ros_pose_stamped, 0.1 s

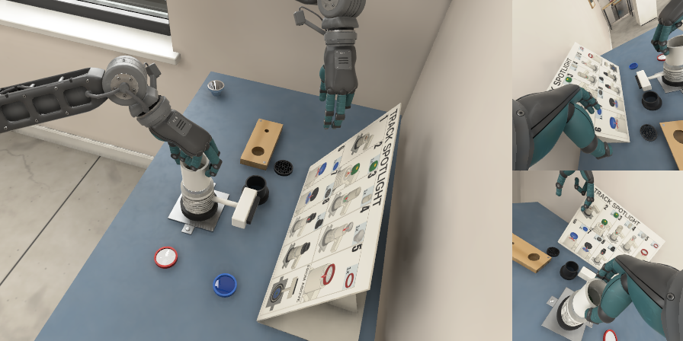R 512 -122 153, 0 1 -100, 97 24 0, 52, tips 16 13 124, 24 80 126, 7 81 125, -10 42 57. L 678 135 202, -2 3 -100, -62 79 3, 71, tips 15 -4 125, 23 -90 126, 6 -90 126, -10 -40 66. Base. Camera 893 -536 788, -32 56 -76, 84 54 4
right_pose: {position: {x: 0.5115, y: -0.1224, z: 0.1533}, orientation: {x: -0.617, y: -0.787, z: -0.005, w: 0.005}}
right_gripper: {position: 0.0522}
right_thumb: {thumb_x: 0.0160, thumb_y: 0.0133, thumb_z: 0.1243}
right_index: {index_x: 0.0244, index_y: 0.0803, index_z: 0.1255}
right_middle: {middle_x: 0.0065, middle_y: 0.0807, middle_z: 0.1251}
right_ring: {ring_x: -0.0101, ring_y: 0.0423, ring_z: 0.0566}
left_pose: {position: {x: 0.6784, y: 0.1352, z: 0.2020}, orientation: {x: 0.326, y: -0.945, z: -0.016, w: 0.007}}
left_gripper: {position: 0.0710}
left_thumb: {thumb_x: 0.0148, thumb_y: -0.0040, thumb_z: 0.1245}
left_index: {index_x: 0.0235, index_y: -0.0898, index_z: 0.1257}
left_middle: {middle_x: 0.0061, middle_y: -0.0901, middle_z: 0.1259}
left_ring: {ring_x: -0.0099, ring_y: -0.0403, ring_z: 0.0657}
base: {forward: 0.0000, left: 0.0000, turn_left: 0.000}

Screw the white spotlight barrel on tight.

right_pose: {position: {x: 0.5128, y: -0.1245, z: 0.1543}, orientation: {x: -0.795, y: -0.607, z: -0.003, w: 0.000}}
right_gripper: {position: 0.0373}
right_thumb: {thumb_x: 0.0159, thumb_y: 0.0275, thumb_z: 0.1226}
right_index: {index_x: 0.0227, index_y: 0.0730, index_z: 0.1242}
right_middle: {middle_x: 0.0061, middle_y: 0.0712, middle_z: 0.1231}
right_ring: {ring_x: -0.0101, ring_y: 0.0419, ring_z: 0.0568}
left_pose: {position: {x: 0.6781, y: 0.1349, z: 0.2017}, orientation: {x: 0.326, y: -0.945, z: -0.016, w: 0.007}}
left_gripper: {position: 0.0709}
left_thumb: {thumb_x: 0.0149, thumb_y: -0.0046, thumb_z: 0.1245}
left_index: {index_x: 0.0239, index_y: -0.0903, index_z: 0.1257}
left_middle: {middle_x: 0.0065, middle_y: -0.0905, middle_z: 0.1256}
left_ring: {ring_x: -0.0099, ring_y: -0.0405, ring_z: 0.0657}
